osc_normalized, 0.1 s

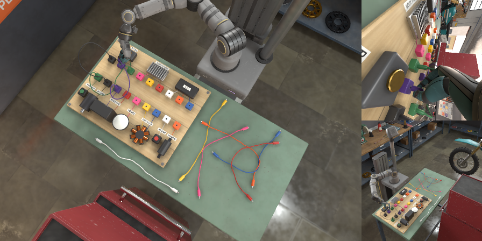R 357 -431 46, 58 -37 -73, 54 84 0, 1, tips 14 30 104, 13 50 106, 6 38 53. Base. Camera 685 124 1159, -20 -12 -97, -53 85 0

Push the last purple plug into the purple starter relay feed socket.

[0.001, -0.003, -0.004, 0.005, 0.001, 0.107, 1.00, 0.002, 0.014, -0.007, 0.003, -0.013, -0.006, 0.000, 0.000, 0.000, 0.000, 0.000, 0.000]
